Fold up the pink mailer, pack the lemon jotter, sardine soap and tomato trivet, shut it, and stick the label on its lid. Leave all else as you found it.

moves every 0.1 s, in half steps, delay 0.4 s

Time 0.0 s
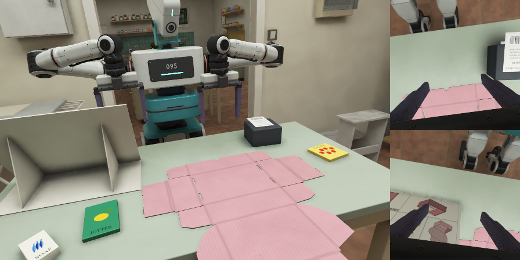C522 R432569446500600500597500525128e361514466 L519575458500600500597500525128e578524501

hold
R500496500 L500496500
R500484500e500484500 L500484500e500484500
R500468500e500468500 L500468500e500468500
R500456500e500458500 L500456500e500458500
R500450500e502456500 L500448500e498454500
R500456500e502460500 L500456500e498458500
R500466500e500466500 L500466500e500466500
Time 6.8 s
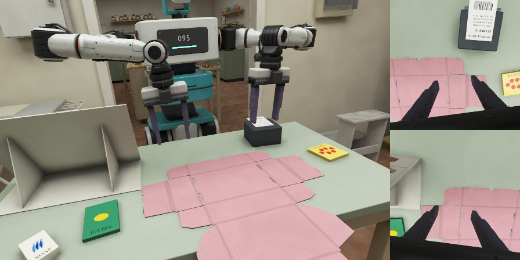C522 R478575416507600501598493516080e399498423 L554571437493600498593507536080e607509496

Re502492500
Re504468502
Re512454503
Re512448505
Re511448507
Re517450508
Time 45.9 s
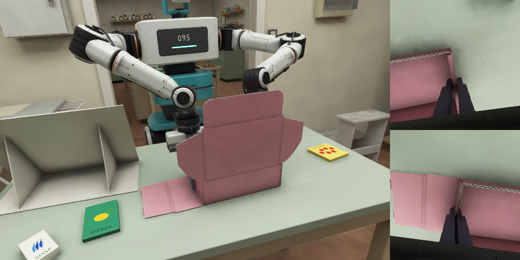C522 R493604394504599486596500527003e427500418 L550598410515598489596488527013e588515474

L492530501498500522500
L494528503501500512500
L498524504505500490500
L502524504508500475500
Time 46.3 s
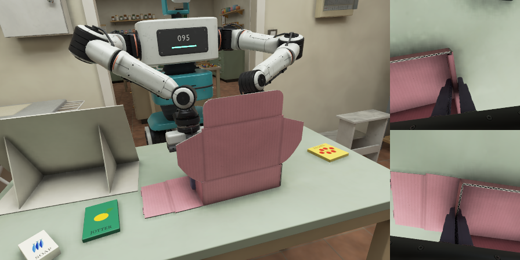C522 R493604394504599486596500527003e427500418 L550599410515598488596489527014e586516472

L502522504511502471500
L502522504508500475500
L500520504506500484500
hold
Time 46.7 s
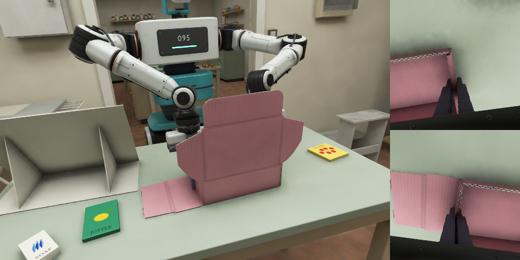C522 R493604394504599486596500527003e427500418 L550600410510599487596493527011e590517476

hold
L496516504501502506500
L494512503498502516500
L494506503496500522500
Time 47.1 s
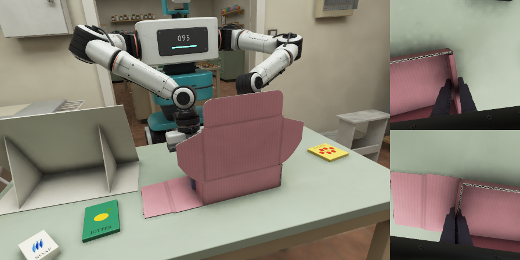C522 R493604394504599486596500527003e427500419 L550600410521597490595482527017e584516471

R496508500500500500527 L494502503496500520500
L496500502499500510500
hold
R498508500
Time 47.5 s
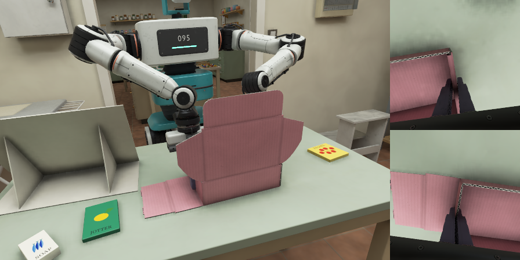C522 R493604394504599486596500527003e427500419 L550600410511599488596492527012e587516474

hold
L502500500
R500494500
R500464500
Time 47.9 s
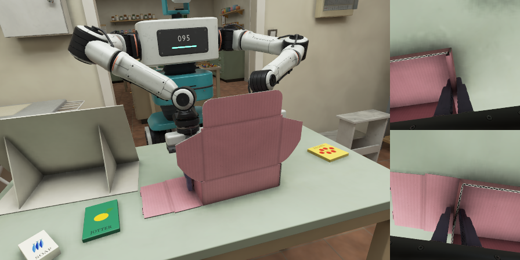C522 R492605394504599487596500527029e426500418 L549600410504599486596500527009e591517478

R500430500
R500416500
R498420498502500500470 L504502502
R495450489507506493500 L527502511500496500500
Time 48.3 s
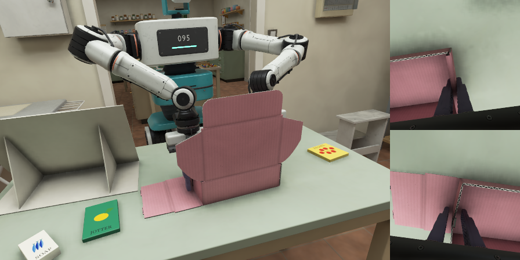C522 R492604394504599486596500527030e426500419 L549600410504599486596500527009e591517478

R494480479512510483500 L552500519500492500500
R490494475514512479500 L564500524502490500500
R488496475514514477500e453516504 L564500524502490500500
R488498477514514477500 L564500524500488500500
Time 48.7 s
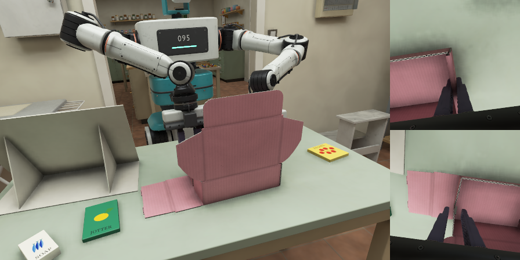C522 R492586393505599487596499526030e422492419 L550600411504599486596500527009e592517478

R486502479514512479500 L564500524500488500500
R486504479514512479500 L564500522502490500500
R484504480514514477500 L558500522500492500500
R484506480514514477500 L537500516498494502500
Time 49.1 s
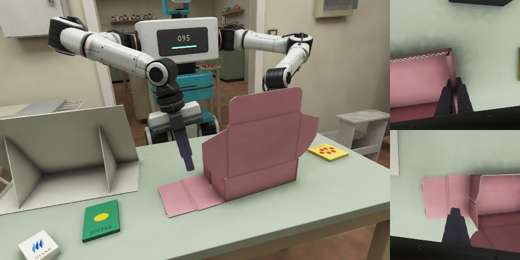C522 R490585388520598496597481515000e413494420 L564600416505599487594500534009e599516486

R482508482514514479500 L514500505497498506500
R482508480514514479500 L504500500497500510500
R482508480514512479500 L502500500495500514500
R482508482512512479500 L504500502495500514500
